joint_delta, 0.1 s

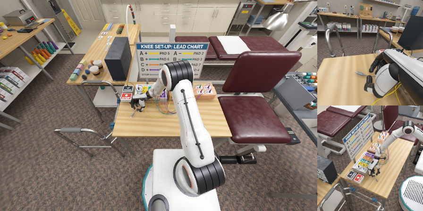R joints -17 51 96 62 51 -107, 552 351 35, -37 25 -89, 55 84 1, 3, tips 25 49 155, 26 84 157, 8 61 105, -14 57 94, -30 55 84. Torso joints 562. Base. Head 0 54. Camera 15 158 858, 58 0 -81, 0 -100 0

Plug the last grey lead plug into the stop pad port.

R500499501502498499500t500500500i499500500m500500500r500500500l501500500
